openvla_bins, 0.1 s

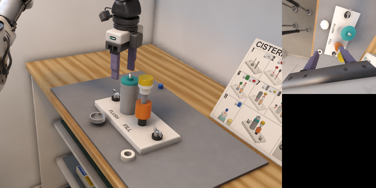R -49 -66 928, -7 88 47, 51 -37 77, 68. Base. Camera 595, 7 -88 -47

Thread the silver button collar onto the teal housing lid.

121 131 134 129 115 121 157 128 128 128
